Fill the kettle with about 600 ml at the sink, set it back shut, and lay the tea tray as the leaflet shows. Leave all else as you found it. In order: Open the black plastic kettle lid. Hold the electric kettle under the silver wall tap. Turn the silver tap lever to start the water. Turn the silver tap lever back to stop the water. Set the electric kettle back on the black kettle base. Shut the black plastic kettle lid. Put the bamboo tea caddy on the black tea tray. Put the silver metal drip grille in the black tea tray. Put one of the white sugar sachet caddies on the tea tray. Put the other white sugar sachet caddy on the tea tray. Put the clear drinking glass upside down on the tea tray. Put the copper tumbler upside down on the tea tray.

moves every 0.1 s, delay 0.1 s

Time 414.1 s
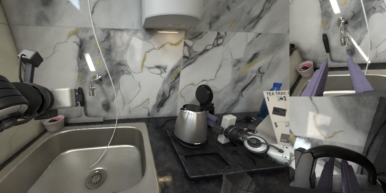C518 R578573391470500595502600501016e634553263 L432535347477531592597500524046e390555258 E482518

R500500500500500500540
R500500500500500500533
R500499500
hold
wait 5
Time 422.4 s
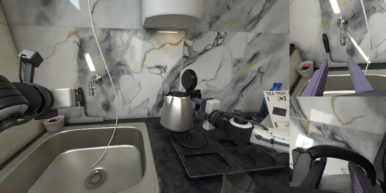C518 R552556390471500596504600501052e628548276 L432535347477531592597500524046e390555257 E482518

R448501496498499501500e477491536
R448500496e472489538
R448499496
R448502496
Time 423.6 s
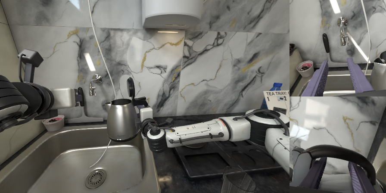C518 R487568386471505596504600496052e579547316 L432535347477531592597500524046e390555257 E482518

R461527498497499501500e463514507
R463529499497499501500e462512505
R464530499497499501500
R464531499497499501500
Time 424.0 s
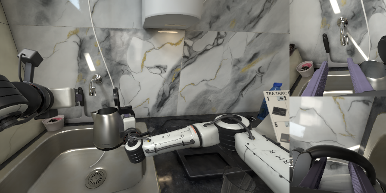C518 R470579386471508595504600493052e561552318 L432534347477531592597500524046e390555258 E482518

R465529500497499501500
R467529502497499500500
R470527507497499500500 L500501501500499500500
R476523514e474511492 L501503509501497500500e503492504
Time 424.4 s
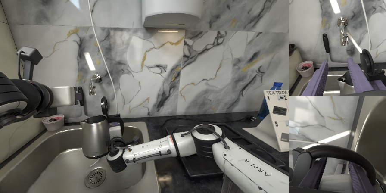C518 R453594388471511595505599490052e545561316 L432535347476531592597500526046e391555258 E482518

R483517519 L503504519501495501500e505485506
R489513522 L505507529502492501500e512478513
R493512522498499501500 L505510537503490501500e521475518
R495509521 L505510541504489502500e527472520
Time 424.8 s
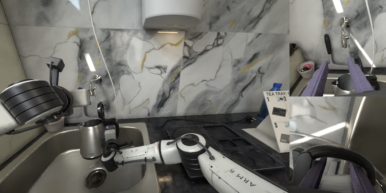C518 R448601396471511595505599490052e535566312 L433539359465528589593500536046e396547263 E482518

R495506518 L504509542504488502500e533472521
R498503511 L504509540503489501500e538477521
L505508537503490501500e540483519
L504506529503492501500e535486514
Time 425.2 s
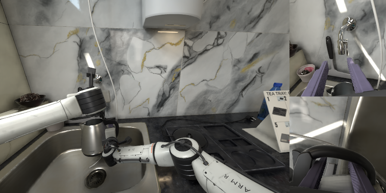C518 R447603401471512595505599489052e532567311 L435543377449523583585501552046e413537272 E482518

L503504519502495501500e526490509
L502502509501498500500e513495504
hold
hold
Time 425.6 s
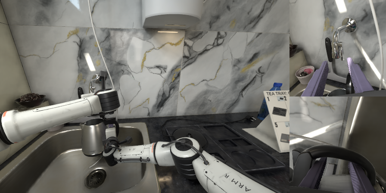C518 R447602401471512595505599489052e532567311 L436544382445521581583500556046e420534275 E482518

hold
hold
hold
hold
L500500500
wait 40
L496501506e502497500
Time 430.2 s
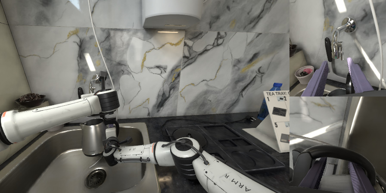C518 R447603401471512595505599489052e532567311 L435544383445521581583500556046e420534275 E482518

L492503512e504494500
L491504514e507492501
L491503513e507492501
L493502511e506495501
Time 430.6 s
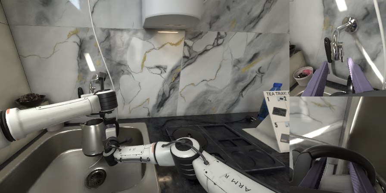C518 R447603401471512595505599489052e532567311 L432546388445521581583500556046e422531275 E482518

L494502510e505498501
L494501508e505498502
L495501506e503497500
L496499500
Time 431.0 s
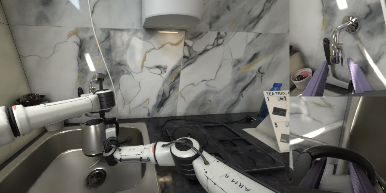C518 R447603401471512595505599489052e532567311 L429547392445521581583500556046e424530275 E482518

L496499494
L498497491
L499495490
L499492490
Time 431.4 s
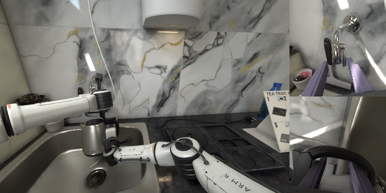C518 R447603401471512595505599489052e532567311 L428547390446521581583500556047e421529274 E482518

L501491490
L504492489
L508494488
L511497487
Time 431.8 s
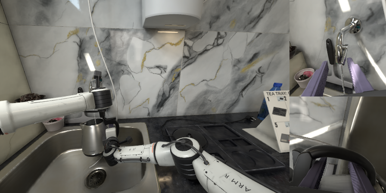C518 R447603401471512595505599489052e532567311 L430544386445521581583500556046e419526273 E482518

L511497488500500500488
L507493492
L504489497500499500477
L503488500
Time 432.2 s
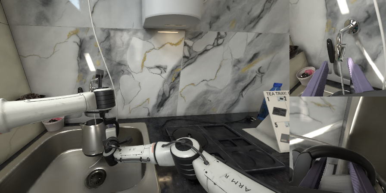C518 R447603401471512595505599489052e532567311 L433541382445521581583500556025e420524272 E482518

L503487500500500500487
L501486500
L501487500500500500488
L501488501
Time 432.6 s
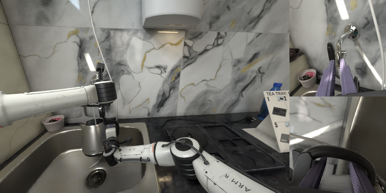C518 R447603401471512595505599489052e532567311 L434535382445521581583500556000e421522272 E482518

L500489502
L498493504
L496497507
L495500508
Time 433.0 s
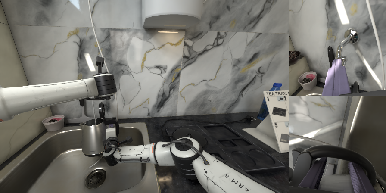C518 R447603401471512595505599489052e532567311 L434532384445521581583500556000e422522272 E482518

L495502507
L497501504
hold
hold
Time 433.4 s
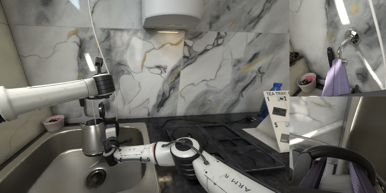C518 R447603401471512595505599489052e532567311 L432533386445521581582500557000e423523272 E482518

hold
hold
hold
L500499498
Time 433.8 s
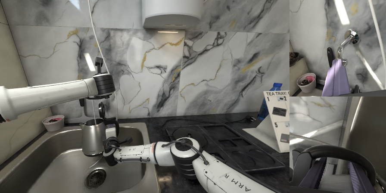C518 R447603401471512595505599489052e532567311 L432533386445521581583500556000e423523272 E482518

hold
hold
hold
hold
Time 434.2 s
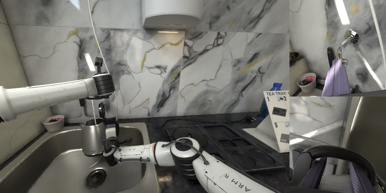C518 R447603401471512595505599489052e532567311 L432533386445521581583500556000e423522272 E482518

hold
hold
hold
hold
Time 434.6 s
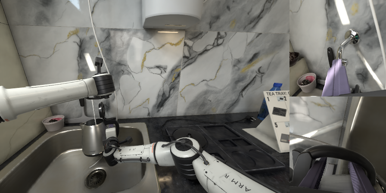C518 R447603401471512595505599489052e532567311 L432533386445521581583500556000e423522272 E482518

hold
hold
hold
hold
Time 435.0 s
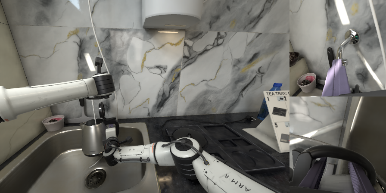C518 R447603401471512595505599489052e532567311 L432533386445521581583500556000e423522272 E482518

hold
hold
hold
hold
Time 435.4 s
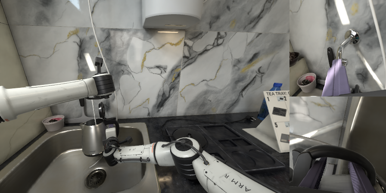C518 R447603401471512595505599489052e532567311 L432533386445521581583500556000e423522272 E482518

hold
hold
hold
hold
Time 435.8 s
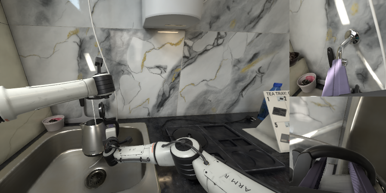C518 R447603401471512595505599489052e532567311 L432533386445521581583500556000e423522272 E482518

hold
hold
hold
hold
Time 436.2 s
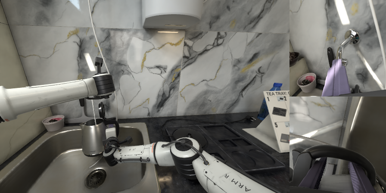C518 R447603401471512595505599489052e532567311 L432533386445521581583500556000e423522272 E482518

hold
hold
hold
hold
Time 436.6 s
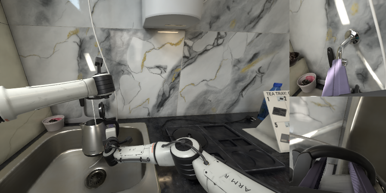C518 R447603401471512595505599489052e532567311 L432533386445521581583500556000e423522272 E482518

hold
hold
hold
hold
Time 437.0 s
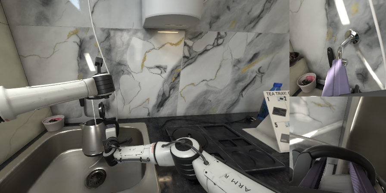C518 R447603401471512595505599489052e532567311 L432533386445521581583500556000e423522272 E482518

hold
hold
hold
hold
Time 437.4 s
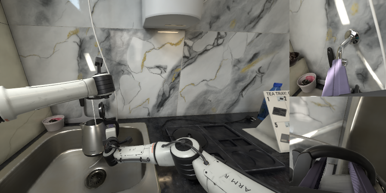C518 R447603401471512595505599489052e532567311 L432533386445521581583500556000e423522272 E482518

hold
hold
hold
hold
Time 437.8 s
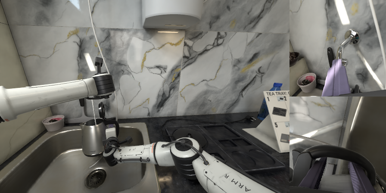C518 R447603401471512595506599489052e532567311 L432533386445521581583500556000e423522272 E482518

hold
hold
hold
hold
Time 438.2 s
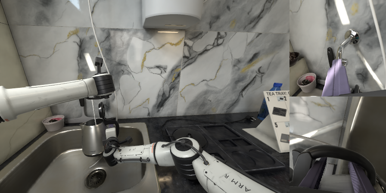C518 R447603401471512595506599489052e532567311 L432533386445521581583500556000e423522272 E482518

hold
hold
hold
hold
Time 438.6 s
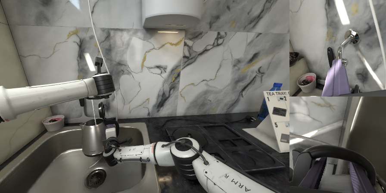C518 R447603401471512595506599490052e532567311 L432533386445521581583500556000e423522272 E482518

hold
hold
hold
hold
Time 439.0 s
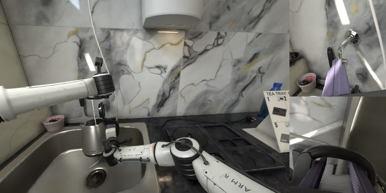C518 R447603401471512595506599490052e532567311 L432533386445521581583500556000e423522272 E482518

hold
hold
hold
hold
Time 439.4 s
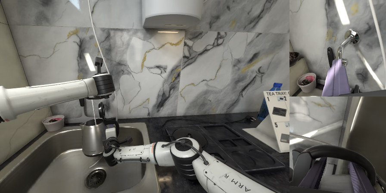C518 R447603401471512595506599490052e532567311 L432533386445521581583500556000e423522272 E482518

hold
hold
hold
hold
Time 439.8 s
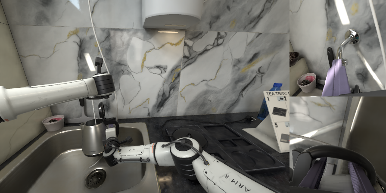C518 R447603401471512595506599490052e532567311 L432533386445521581583500556000e423522272 E482518

hold
hold
hold
hold
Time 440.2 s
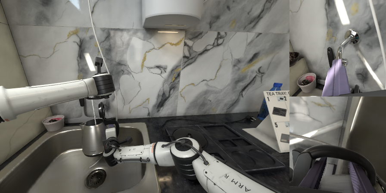C518 R447603401471512595506599490052e532567311 L432533386445521581583500556000e423522272 E482518

hold
hold
hold
hold
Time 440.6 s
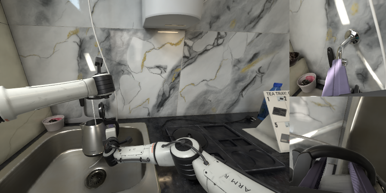C518 R447603401471512595506599490052e532567311 L432533386445521581583500556000e423522272 E482518

hold
hold
hold
hold
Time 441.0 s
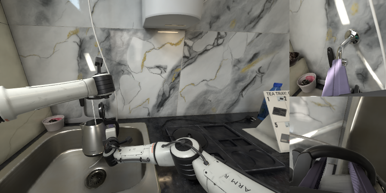C518 R447603401471512595506599490052e532567311 L432533386445521581583500556000e423522272 E482518

hold
hold
hold
hold
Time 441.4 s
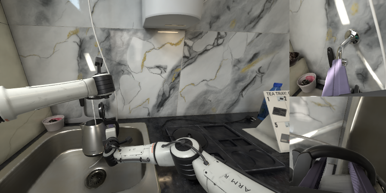C518 R447603401471512595506599490052e532567311 L432533386445521581583500556000e423522272 E482518

hold
hold
hold
hold
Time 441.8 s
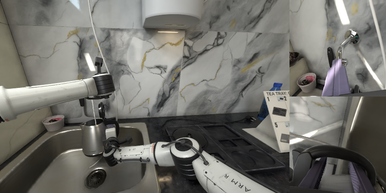C518 R447603401471512595506599490052e532567311 L432533386445521581583500556000e423522272 E482518

hold
hold
hold
hold
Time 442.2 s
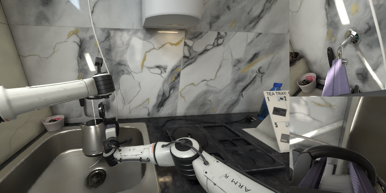C518 R447603401471512595506599490052e532567311 L432533386445521581583500556000e423522272 E482518

hold
hold
hold
hold
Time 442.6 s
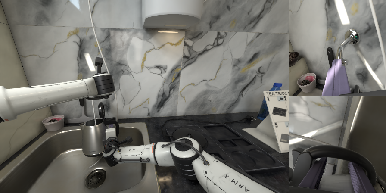C518 R447603401471512595506599490052e532567311 L432533386445521581583500556000e423522272 E482518

hold
hold
hold
hold
